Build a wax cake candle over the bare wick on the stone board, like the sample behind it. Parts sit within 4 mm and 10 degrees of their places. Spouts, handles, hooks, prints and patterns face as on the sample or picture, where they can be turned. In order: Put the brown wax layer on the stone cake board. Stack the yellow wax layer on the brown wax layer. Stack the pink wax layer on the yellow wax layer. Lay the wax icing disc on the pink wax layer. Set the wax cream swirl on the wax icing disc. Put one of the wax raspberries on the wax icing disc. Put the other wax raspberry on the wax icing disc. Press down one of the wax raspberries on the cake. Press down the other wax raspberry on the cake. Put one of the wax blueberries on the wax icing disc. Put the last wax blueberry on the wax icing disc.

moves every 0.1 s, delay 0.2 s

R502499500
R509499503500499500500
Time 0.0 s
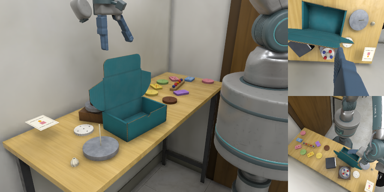C523 R469536440500600500424500435090e556430435

R521501508500497500500
R536502515500492501500
R547504520499487502500
R552506524499484502500
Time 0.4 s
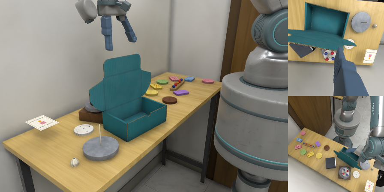C523 R477537443500600500428500431090e562427436

R553510526499483501500
R551512528499483500500
R549513529499483500500
R548515531499483500500
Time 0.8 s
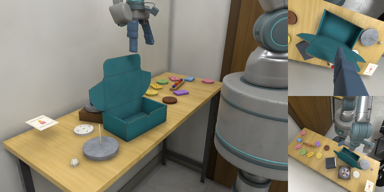C523 R498541454497600498446497416090e576421439

R548517531499482500500
R545521532499482500500
R542525532500483500500
R537531532500483500500
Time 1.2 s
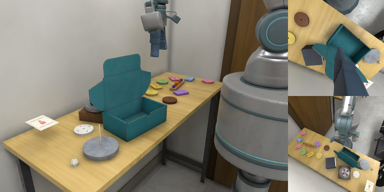C523 R517549467497600495470494405090e583419443

R533536532499483500500
R527542531499483499500
R522546530500483499500
R518548528500482499500
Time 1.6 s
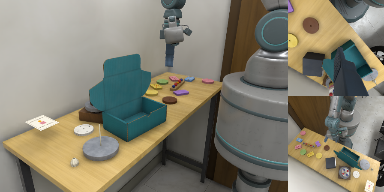C523 R531564480498600492494492401090e578422453

R515549527499483500500
R512551525499483500500
R511552522499483499500
R508547516500485499500
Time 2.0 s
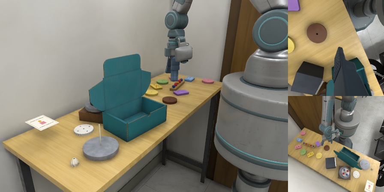C523 R537584491501599489519489402090e566434471

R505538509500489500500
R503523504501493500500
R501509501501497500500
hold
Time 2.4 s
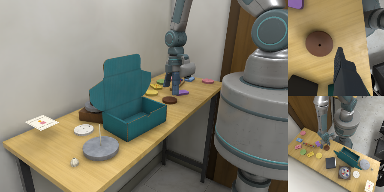C523 R539601496504599489535488407090e558446483

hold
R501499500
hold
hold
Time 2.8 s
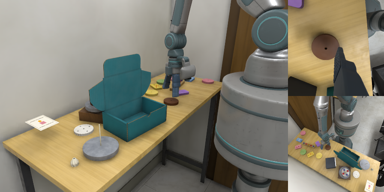C523 R539601496504599489536489407090e558446483

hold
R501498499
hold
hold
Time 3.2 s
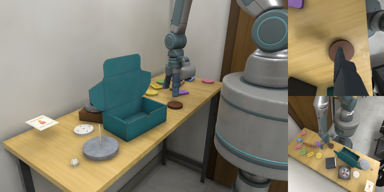C523 R539601496504599489535489407090e558446483

R501499498
R503500488500501499500
R505500475501503498496
R508501462501506495500
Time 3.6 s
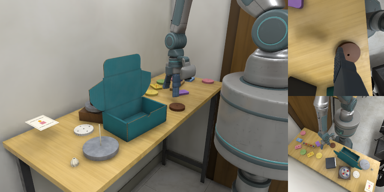C523 R540601495504599489535488407090e557446482

R509501455502509493500
R508503461501509493500
R506503472500506495500
R504502487500504497500
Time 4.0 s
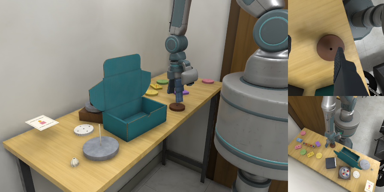C523 R543602478511599491524489404086e551445473

hold
hold
hold
R501505499
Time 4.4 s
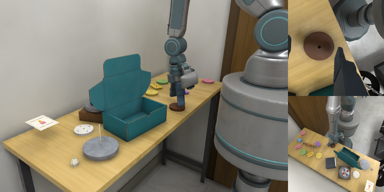C523 R544603475514599491520488403086e549445472

R501511499499499500500
R501513500
R501512500
R501509499
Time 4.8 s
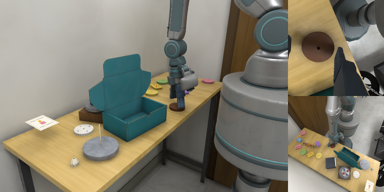C523 R544607475514598490521487403086e547449474

R501506499
hold
hold
hold
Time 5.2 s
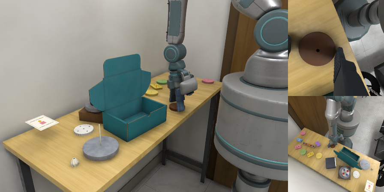C523 R544610475514599490521487403086e545452475

R501499500500500500484
hold
hold
hold
hold
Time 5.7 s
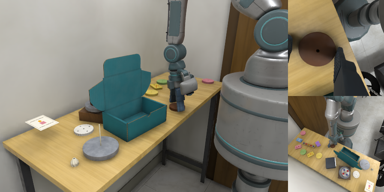C523 R544610475514598490521487403072e545452475

R501499500500500500497
hold
hold
R501496499
R501492499
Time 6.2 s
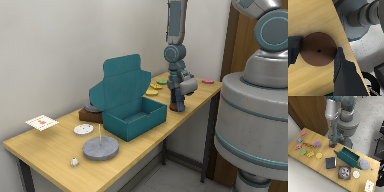C523 R544610475514598490521487403072e545452475

R501486500
R501481500
R501482500
hold
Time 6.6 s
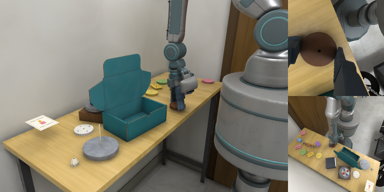C523 R544606475514598490521487403072e548447473

hold
hold
hold
R497488494
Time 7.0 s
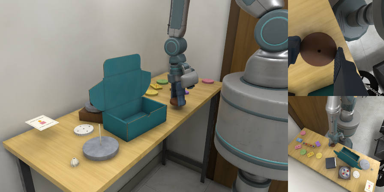C523 R544603475514598490521487403072e549446472

R491477487
R482469477500499501500
R476467470500498500500
R471466465500497500500
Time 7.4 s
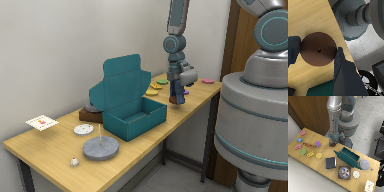C523 R541597472514599490521487403072e552439464

R469469463500497500500
R468474461499498500500
R467479460499498500500
R465484459499498501500
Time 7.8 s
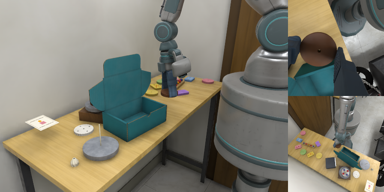C523 R529584457515599492525488404072e555432449

R464489458499497501500
R463494457
R463498457499498500500
R463501457499497500500
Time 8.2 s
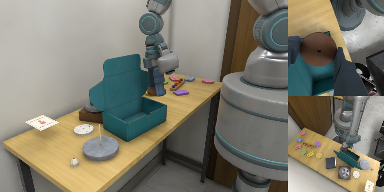C523 R514578440515599492528488405072e552433438

R463502457
R463502456499498501500
R463502457499498501500
R463502457499497501500
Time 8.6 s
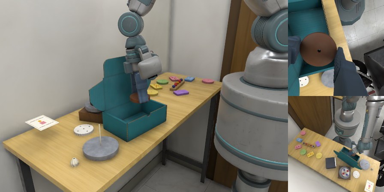C523 R498579422516598492531488406072e544439428

R463502457499497501500
R464502458
R466502460500498500500
R473502468
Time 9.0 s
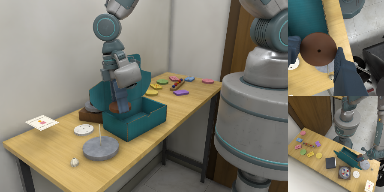C523 R482580404516598492535487407072e536448419

R482503478499499501500
R492502489
R498500497
hold
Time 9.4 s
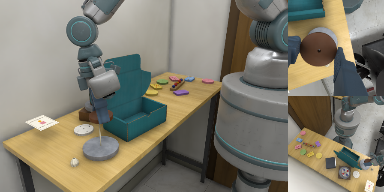C523 R472581392516598493537487408072e531454414

hold
R501502500
R501506500
R501510500
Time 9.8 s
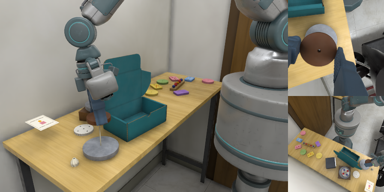C523 R472582392515598492537487408072e531454414

R501511500
R501515500
R501520500
R501528500
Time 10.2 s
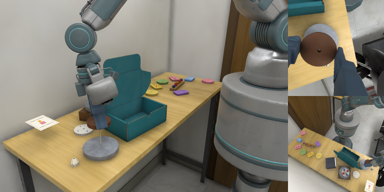C523 R472586392515598492537487408072e529457413

R501532500
R501530500
R501524500
R501515500
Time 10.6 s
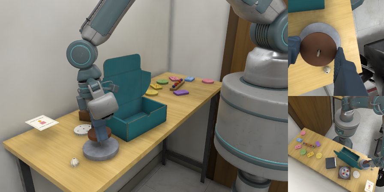C523 R471599392516598492537487408072e524465412

R502507500
hold
hold
R501498500
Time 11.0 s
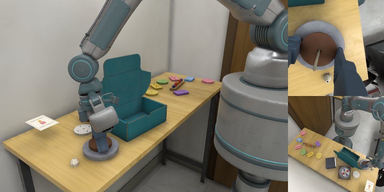C523 R472605392516598492537487408072e522468412

hold
R501499500500500500509
hold
hold
hold
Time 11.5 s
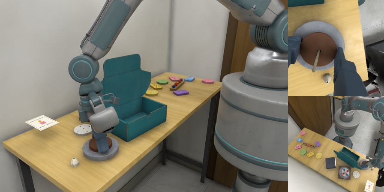C523 R472605392516598492537487408078e522468412

R501498500
R501494499
R502488498
R505480499
R509473502
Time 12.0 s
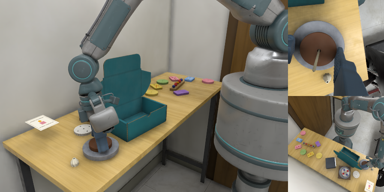C523 R471604392515598492537487408081e523467412

R520467507500500501500
R532466511500500501505
R543472515
R549481518500500501500
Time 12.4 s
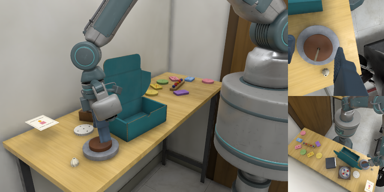C523 R477593393514599492537487408081e531455414

R552489520
R553493522
R550494526500501500500
R546494531
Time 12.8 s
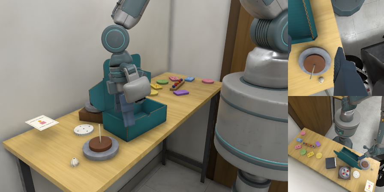C523 R497586401513599492537487408086e542442418

R541494538500500500500
R537494542500500500500
R532493546500500500500
R528493548500500501500
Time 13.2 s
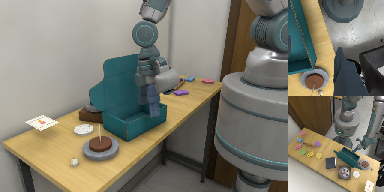C523 R515584415512599491537487408086e551434427

R523493550
R520493552
R517493554501500500500
R515492554500501501500
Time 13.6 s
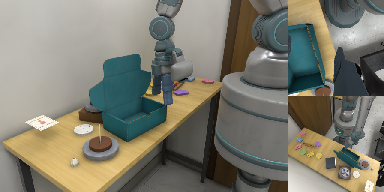C523 R525581435510599490537487408086e558430439

R512492555
R511493555
R508493556501500500500
R507493556501500501500
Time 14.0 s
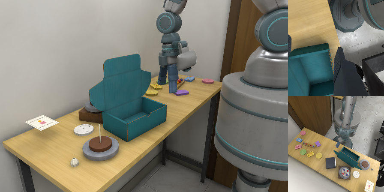C523 R531578457509599488536486408086e564428451

R505493557
R503493557
R498494557501500500500
R494495557501500501500
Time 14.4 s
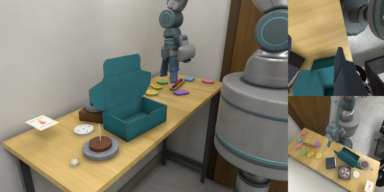C523 R534576480507599488536486408086e568429462

R487496555
R480498552501500501500
R473505545
R470514537
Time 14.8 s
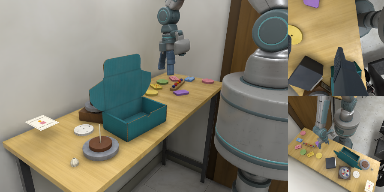C523 R530574503506599488536487408086e567434473

R473528528500501501500
R479540521
R487549514
R492550508501500502500
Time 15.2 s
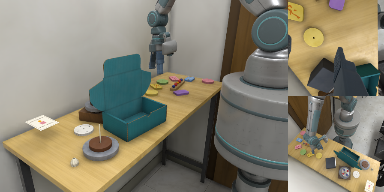C523 R519583517506599487535486407086e557447484

R497543503
R499532501
R500517500
hold
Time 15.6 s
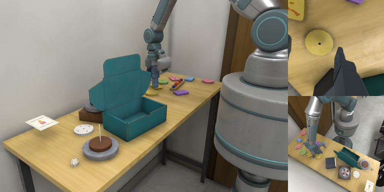C523 R516602521505599487535486407086e551459492

hold
hold
hold
hold
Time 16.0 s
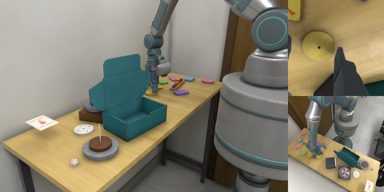C523 R516605521504599488535487407086e550460492

R501504499
R501508499
R501510499
R500509499
R500507499
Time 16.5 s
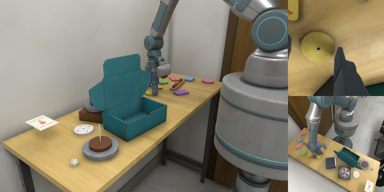C523 R516608521504599488535487407086e549462493

R500504500
R501501500
hold
R501499499500500500484
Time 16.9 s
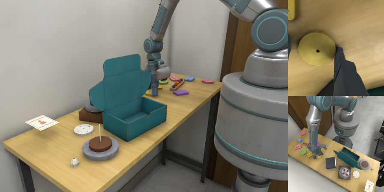C523 R516610521504599488535487407086e548464494

hold
hold
hold
R501498500
R501494500500500500496
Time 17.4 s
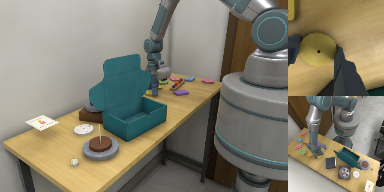C523 R516610521504599488535487407072e548464494

R501489500
R501483499
R501480499
R501485499
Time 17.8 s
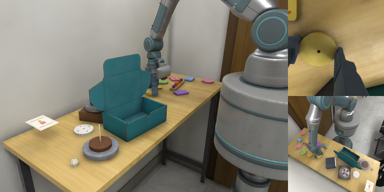C523 R516607521504599488535487407072e550462493

hold
hold
hold
R501486497
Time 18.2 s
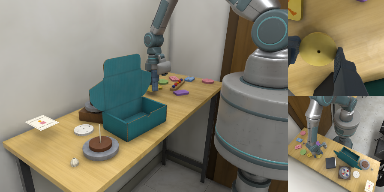C523 R516604521504599488535487407072e551459492

R503472493
R509461483
R515460471
R519464461
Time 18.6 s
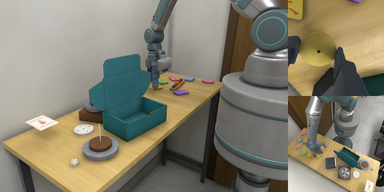C523 R517594518504599488535487407072e554452487

R521472455
R522480451
R522484449
R519487447
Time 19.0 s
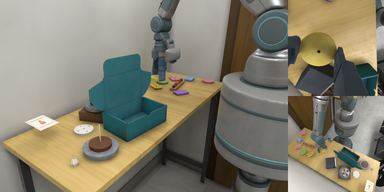C523 R525582500504599488535488407072e562437474

R515490445
R508493444
R501495443
R493497443
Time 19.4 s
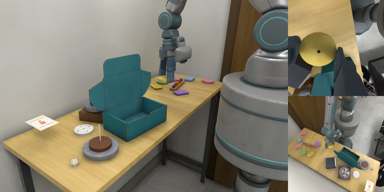C523 R532578478504599489535488407072e566430461

R487499444
R480501446
R477503448
R473504449
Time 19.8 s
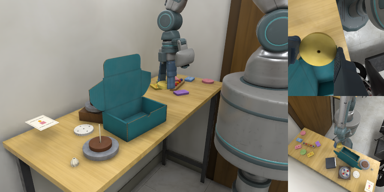C523 R527578455505599489535488407072e563428448

R470504451499501501500
R468504452
R467503453
R465503454
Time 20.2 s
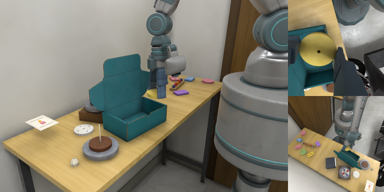C523 R515580434505599489534488407072e555431437

R463502455
R461501456
R460501458
R458500460
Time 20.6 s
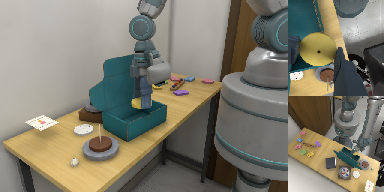C523 R500582415505599489535488407072e548436427

R455499462
R455498465499500501500
R457500467
R466502474
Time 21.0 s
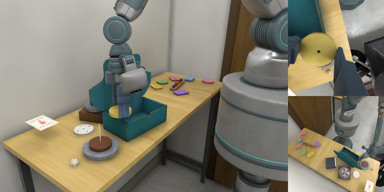C523 R482582400505599488534487407072e539444419

R477504482
R489502491
R497500497
hold
